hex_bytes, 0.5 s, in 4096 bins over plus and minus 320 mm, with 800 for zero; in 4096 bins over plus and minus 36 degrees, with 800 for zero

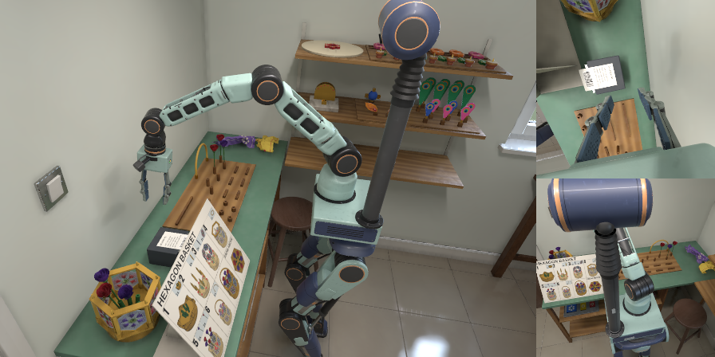R -345 734 958, -11 99 0, -99 -11 8, 56. Base. Camera 970, 3 55 83, 100 -6 0

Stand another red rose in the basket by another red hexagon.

4A876680D85D7F9852987800800800
